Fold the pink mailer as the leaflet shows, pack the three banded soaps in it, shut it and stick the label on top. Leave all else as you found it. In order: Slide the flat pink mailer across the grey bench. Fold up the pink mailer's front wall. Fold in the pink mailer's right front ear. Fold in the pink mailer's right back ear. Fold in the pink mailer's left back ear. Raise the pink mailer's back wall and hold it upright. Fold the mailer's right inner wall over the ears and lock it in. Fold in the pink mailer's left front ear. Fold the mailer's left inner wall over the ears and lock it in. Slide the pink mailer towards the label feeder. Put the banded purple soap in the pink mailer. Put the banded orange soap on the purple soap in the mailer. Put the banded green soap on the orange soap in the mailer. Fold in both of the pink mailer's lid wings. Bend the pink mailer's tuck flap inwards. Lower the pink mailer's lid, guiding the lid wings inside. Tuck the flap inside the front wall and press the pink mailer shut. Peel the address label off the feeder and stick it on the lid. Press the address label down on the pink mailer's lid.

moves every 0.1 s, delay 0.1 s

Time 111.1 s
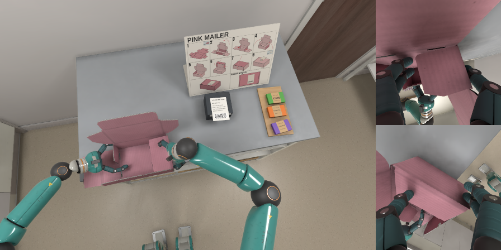C572 R477727290467594508564529428091t500446647i512554649m488555648e562682248 L423738291578552536473476593095t500556645i512444647m488445647e353686204

R500504504502497498500t500526497i500483499m500479499
R499504504502498499500t500523496i500486498m500479498
R499504504503498499500t500521495i500488497m500478497
R499504504504497499500t500519494i500487495m500474495
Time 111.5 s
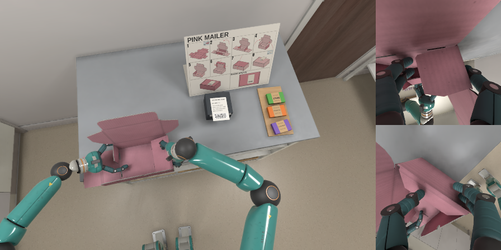C572 R477727291468594511567531433057t500466646i512534648m488547648e561682249 L423739291578552536473476593095t500556645i512444647m488445647e353686204

R498504505504497498500t500516495i500490497m500476496 Lt500499501
R498504505505498498500t500506499i500500499m500484498
R498503505505498499500t500496501i500507501m500490499
R499504506505497500500t500480502i500520502m500503500
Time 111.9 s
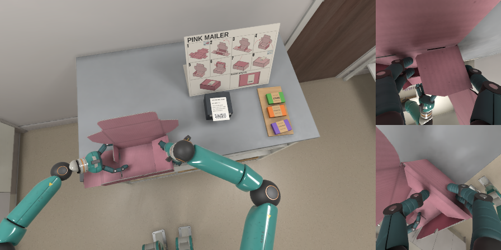C572 R477727292469594516572534439042t500474643i512524645m488542647e561681249 L423739291577552536473476593096t500557646i512444647m488445647e353686204

R498504507505497499500t500488502i500509501m500494500 Lt500497500i500492499
R498504505505497499500t500482501i500512501m500502500
R499503505506496499500t500491500i500503500m500499500
R499503505506495499500t500492500
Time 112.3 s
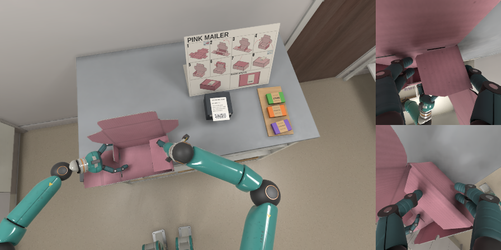C572 R476727294470593521576537446062t500460645i512538646m488541647e561681249 L423739291578552536473476593095t500557646i512444646m488445647e353686204

R499502505507494500500t500502500i500498500m500497500
R499502505508492500500t500512499i500492499m500492499
R499503505509490500500t500521497i500486498m500486498
R499503506510490501500t500529494i500479496m500480496 Li500493500
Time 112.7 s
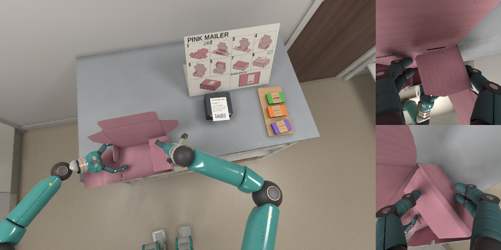C572 R475728297467589530581543461061t500459645i512537646m488537646e562682248 L423739291577552536473476593095t500557646i512444646m488445647e353686204

R499503505510489501500t500529492i500479495m500478495
R498503505510489501500t500515497i500489498m500483497
R498503506510490501500i500494499m500487498
R498504506508491501500t500498501i500504501m500497500 Lt500497500
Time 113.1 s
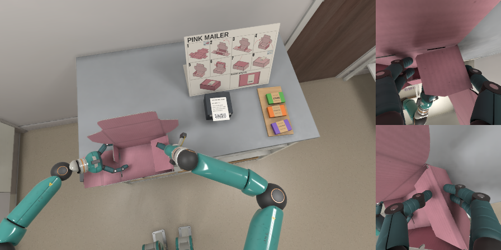C572 R475728299461584538586548482026t500480641i512517642m488529645e566683246 L423739291577552536473476593095t500557645i512444646m488445647e353686204

R498504506506494501500t500493501i500508501m500503500
R498503505503497501500m500504500
R499503503i500506501
hold
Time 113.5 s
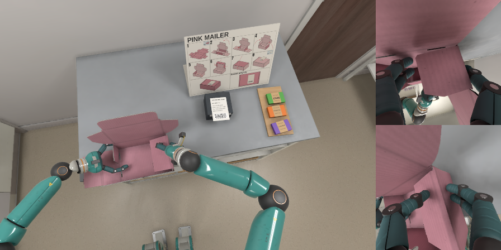C572 R474728300457580541586550493036t500475642i512523643m488531645e568684245 L423739291578552536473476593095t500556645i512444646m488445647e353686204

Rm500500501
R500502501500500499500t500494504i500506503m500499502
R499503502503498498500t500493504 Lt500498501
R498503503506496496500i500502502m500498501 Li500493501
R497504504509493493500t500501501m500499500
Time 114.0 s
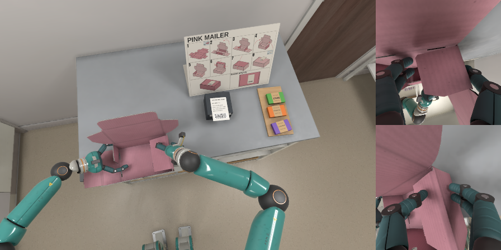C572 R474728300457580542587549495044t500469645i512529646m488532646e568684245 L423739291578552536473476593095t500556645i512444646m488445647e353686204

R496505505512490491500t500506499i500496499m500497499
R496507505513490489500t500507499i500496499m500497499 Lt500498500
R496509505512492486500i500496499m500497499
R496512505510495482500t500504500i500496500m500497500 Li500492499
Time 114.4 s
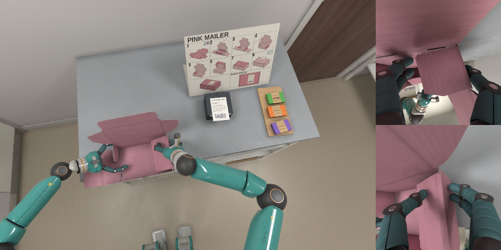C572 R473730302460578549591539512041t500471645i512528646m488530646e566684246 L423738291578552536473476593095t500557646i512445647m488445647e353686204

R497515504508499479500
R498516504507501479500t500503500i500497500m500497500
R499516504507501482500t500504500i500497500m500497500
R500513503506500487500t500505499i500495499m500496499 Li500492499
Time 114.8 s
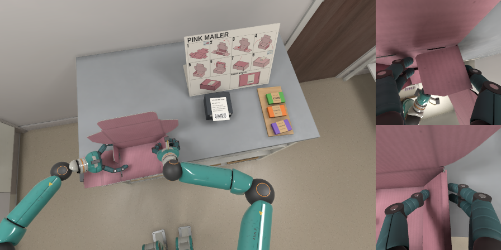C572 R472735303481579559597507521034t500475645i512525646m488527646e555683250 L423738291578552536473476593095t500557645i512445647m488445647e353686204

R501509502504500491500t500505499i500494499m500496499
R501505502502500495500t500505499i500492499m500495500
Rt500505499i500492499m500496500
Rt500505499i500492499m500496500
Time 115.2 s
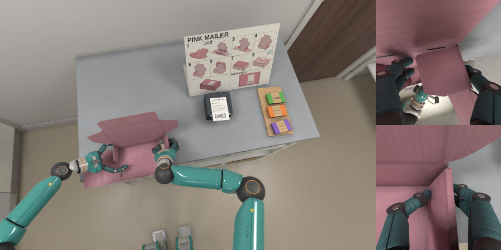C572 R472738304492576564597492522026t500479644i512523646m488522645e550684252 L423739291578552536473476593095t500556645i512444647m488445647e353686204

R500502501500501500500t500507499i500490498m500495499
Rt500507498m500494499
R499502501t500506499i500492498m500496499
Rt500502500i500494499m500498500
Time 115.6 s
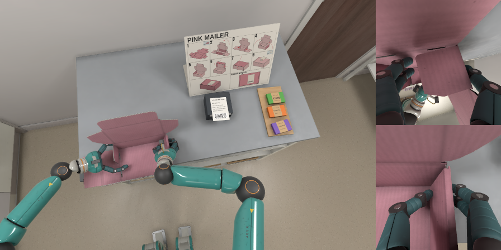C572 R473739304493576565597491521020t500482644i512520646m488519645e550684252 L423739291578552536473476593095t500556645i512444647m488445647e353686204

Rt500500501i500496499m500499500
Rt500499501i500497500m500500501
Ri500498500m500499500
R499502501500499501500t500498501i500502501m500502501
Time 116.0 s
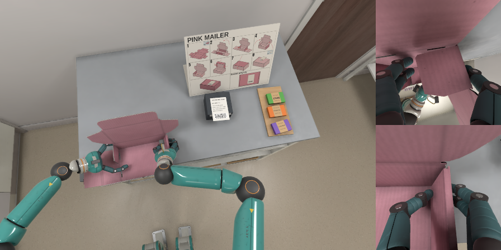C572 R473739304493576565597491520021t500482645i512520646m488519646e550684252 L423739291577552536473476593095t500556645i512444647m488445647e353686204

R500502502500499502500t500502500i500498500m500498500 Lt500498501
R501502502500500502500t500506498i500494498m500495499
R501501502501501502500t500515494i500487496m500488496
R501500502501500502500t500523489i500480493m500482493
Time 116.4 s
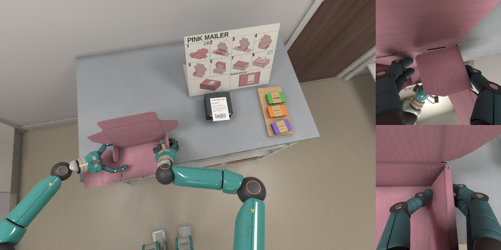C572 R473739304491575565597493521022t500482645i512521647m488520646e551684252 L423739291578552536473476593095t500557646i512444647m488445647e353686204

R501500502501500502500t500516493i500485495m500486495
R500499502501500503500t500515493i500484494m500486495 Lt500498500i500493499
R499498501501499503500t500513493i500485493m500486494
R499498501501499503500t500514492i500483492m500484493
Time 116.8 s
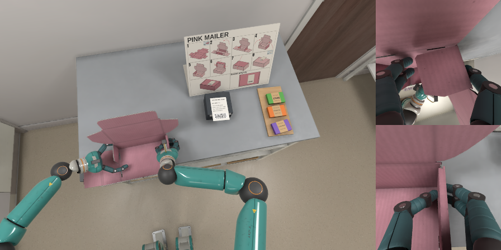C572 R474739305490574566598496520005t500492641i512514645m488513644e553685251 L423739291577552536473476593096t500557646i512444646m488445647e353686204

R500498501i500484493
R500498501501500502500t500517492i500481493m500482493
R500499502501500502500 Li500494500
R500499502501500502500t500518491
